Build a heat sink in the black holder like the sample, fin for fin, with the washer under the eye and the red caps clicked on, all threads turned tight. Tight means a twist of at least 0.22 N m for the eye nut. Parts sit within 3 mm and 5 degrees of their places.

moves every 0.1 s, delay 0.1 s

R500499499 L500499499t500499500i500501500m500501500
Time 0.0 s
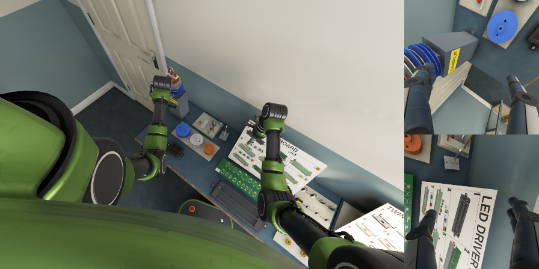C563 R566692361504588548532454583126t500425646i512574647m488574647e559647264 L448693398499588548467545417126t500575645i512426647m488426647e452647300

R494495494504501500500 L506494493504501500500t500491500i500509500m500509500
R485488486509502500500 L516487484511502500500t500488500i500512500m500512500
R474481480517503502500 L528477480519502498500t500489500i500511500m500511500
R466474478524504505500 L537468483526501496500t500489500i500511500m500511500
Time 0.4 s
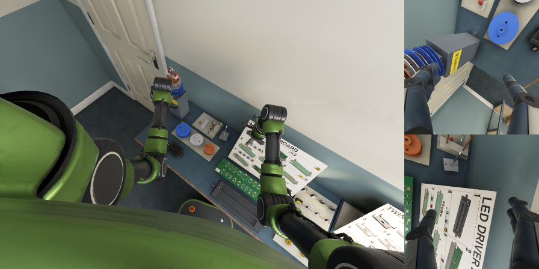C563 R563691359504586552532450580126t500425646i512574647m488574647e558648261 L450691395500585552467549420112t500565646i512436647m488436647e452648296

R466471485529504511500 L541461497530496492500t500489500i500511500m500511500
R471472497532504517500 L543459516533490486500t500489500i500511500m500511500
R477474499530504525500 L543459528532484479500t500489500i500511500m500511500
R480475493524503531500 L543461531529480474500t500489500i500511500m500511500
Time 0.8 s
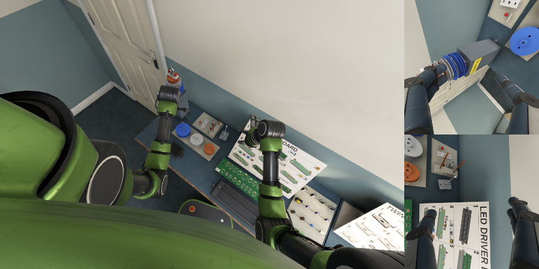C562 R553682358498567574542433561126t500425646i512574647m488574647e556652245 L463679398502565576475574438086t500552646i512449647m488449647e453652284

R480473480517501537500 L545465522521476470500t500489500i500511500m500511500
R478469468511498541500 L547472508511473467500t500489500i500511500m500511500
R477466462509497543500 L550479496501471464500t500489500i500512500m500512500
R477465463509496544500 L551486488494471464500t500488500i500512500m500512500
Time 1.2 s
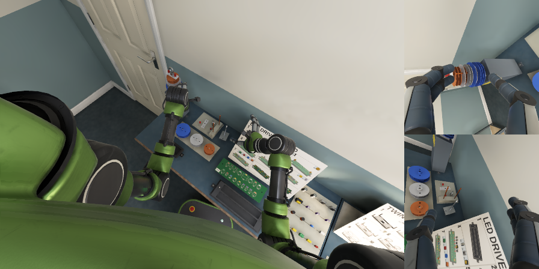C563 R546674351478549584567445550126t500425646i512574647m488574647e555653231 L476669404497547588514588454059t500539646i512462647m488462647e454652282

R480466467510497544500 L553491487489471464500t500488500i500512500m500512500
R484467473512499544500 L554495489485471465500t500488500i500512500m500512500
R486470472511496541500 L555497492481472466500t500492498i500506499m500506499
R485473466509489537500 L557497494478473467500t500496500i500504500m500504500
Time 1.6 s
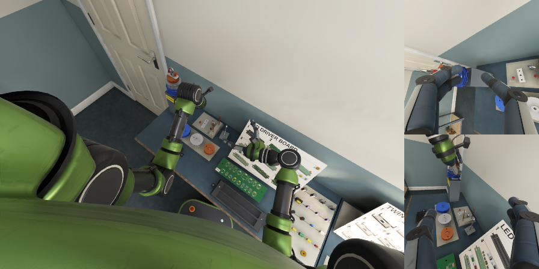C562 R539663342458525587584475548126t500425646i512574647m488574647e552653221 L492666401490558581559569458031t500524646i512477647m488477647e458651287

R485478462507484529500 L558495495475474468500t500493498i500505499m500505499
R485483462506483521500 L560493494473475469500t500487496i500511497m500511497
R488489471505486514500 L561491492470475471500t500497499i500503499m500503499
R492494481 L563489487467477473500t500505502i500498501m500498501
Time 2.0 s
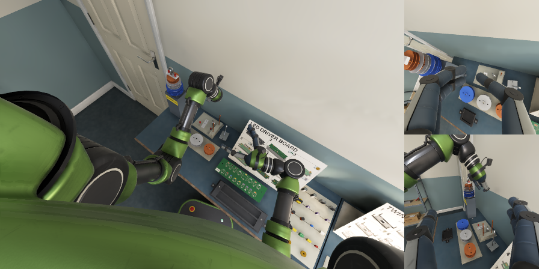C562 R535656331442504581581497558126t500425646i512574647m488574647e549652216 L510666399493579561588534466013t500514643i512484645m488484645e464648297

R496497491 L558488478464480480500
L550489466460486488500
R499499498500499500500 L537490459462492496500
L525491458466496501500
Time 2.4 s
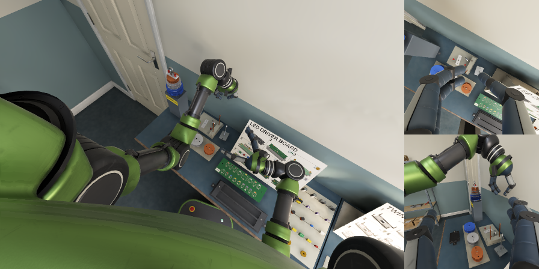C562 R533655328437500578578500563126t500425646i512574647m488574647e549652216 L528663392502596526598504478023t500521646i512481647m488481647e471641308

L514493466476499503500
hold
L502497489
L500499495497500500500
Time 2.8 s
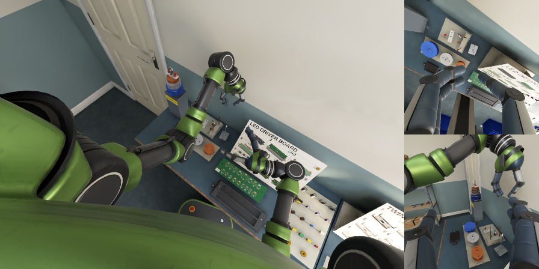C562 R533655328437500578578500563126t500425646i512574647m488574647e548652216 L532661382500600502598501480023t500521646i512481647m488481647e476637314

L500499498
hold
hold
hold
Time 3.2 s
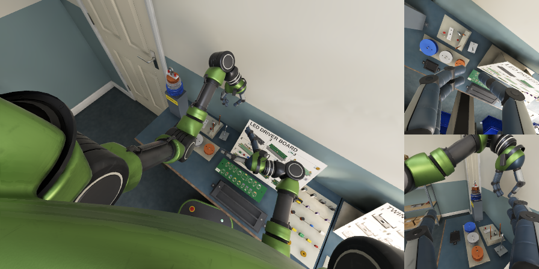C562 R533655328437500578578500563126t500425646i512574647m488574647e549652216 L533661381500600500598500480023t500521646i512481647m488481647e477636314

hold
R499499498 L499499498
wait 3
R499500499
R499502499 L499501499
R499506499e501506501 L499505499e500505501
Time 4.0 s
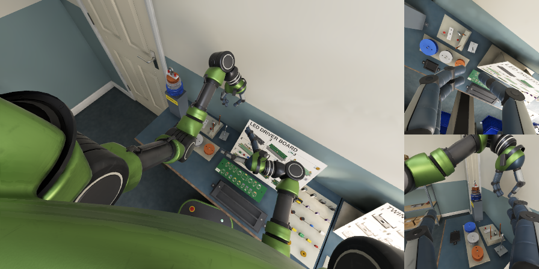C562 R533655328437500578578500563126t500425646i512574647m488574647e548652216 L533661381500600500598500480023t500521646i512481647m488481647e477636314

R499512499e501513501 L499512499e500512501
R499519499e501521501 L499520499e500520501
R499526499e501526501 L499527499e500526500
R500533499e501529502 L500533499e500529499
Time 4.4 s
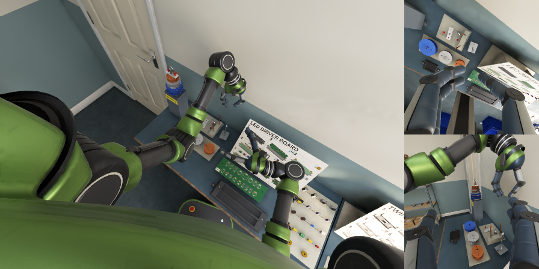C562 R533655328437500578578500563126t500425646i512574647m488574647e548652216 L533662381500600500598500480023t500521646i512481647m488481647e476636314

R500534499e501530502 L500534499e500530499
R500533499e501530501 L500532499e500530500
R499531499e501530501 L499530499e500530500
R499530499e501530501 L499529499e500530500
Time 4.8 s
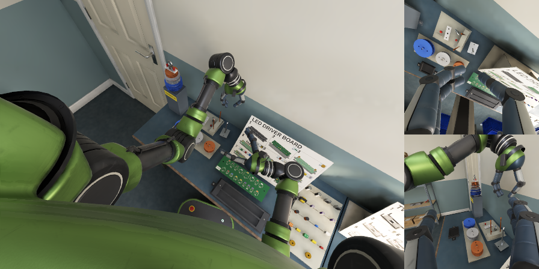C562 R533657328437500578578500563126t500425646i512574647m488574647e548652216 L533663381500600500598500480023t500521646i512481647m488481647e476637314

R499530499e501530501 L499530499e500530500
R499530499e501530501 L499530499e500530500
R499528499e500530501 L499528499e500529501
R499528499e500530501 L499528499e500529501
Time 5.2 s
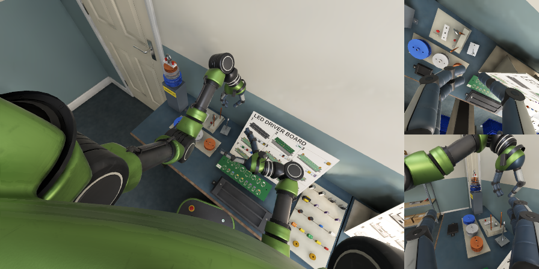C562 R533657328437500578578500563126t500425646i512574647m488574647e549652216 L533663381500600500598500480023t500521646i512481647m488481647e476637314

R500527499e500530501 L500527499e501529501
R500529499e500530501 L500529499e500529501
R500530499e500530501 L500529499e500529500
R499529499e501530501 L499529499e500529500
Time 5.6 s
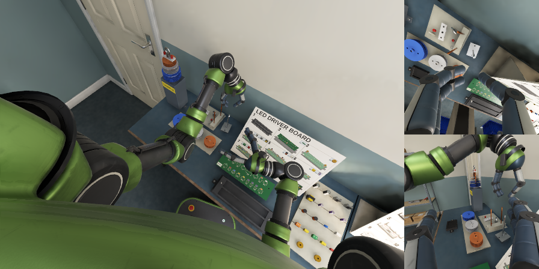C562 R533657328437500578578500563126t500425646i512574647m488574647e548652216 L533663381500600500598500480023t500521646i512481647m488481647e476637314

R499529499e501530501 L499529499e500529500
R499528499e501530501 L499528499e500529501
R499525499e500530501 L499525499e501529501
R500520499e500528501 L500520499e501526502
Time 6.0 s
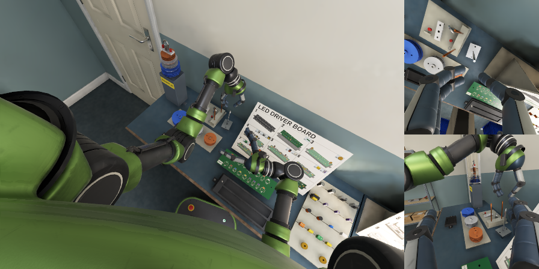C562 R533657328437500578578500563126t500425646i512574647m488574647e549652216 L533663381500600500598500480023t500521646i512481647m488481647e476637314

R500513499 L500512499
hold
hold
hold
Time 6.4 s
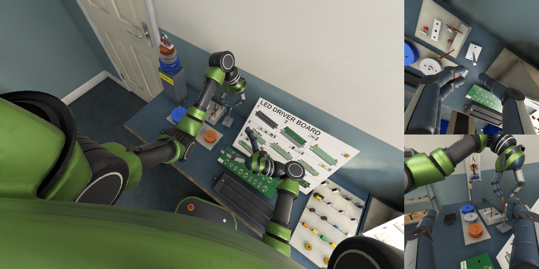C563 R533655328437500578578500563126t500425646i512574647m488574647e548652216 L533661381500600500598500480023t500521646i512481647m488481647e477636314

R499500499 L501512499500504500500
L502525499500506500500
L502539499500507500500
L501547500
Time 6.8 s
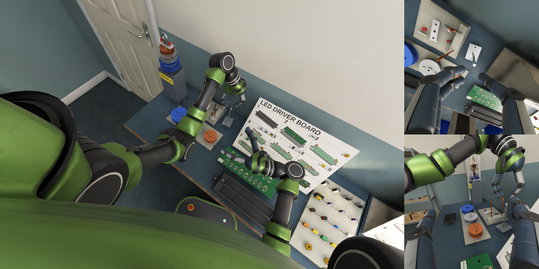C562 R533655328437500578578500563126t500425646i512574647m488574647e549652216 L533664381500600500597500477023t500521646i512481647m488481647e477636314

L500550499
L499550499
L499543499
L499534499
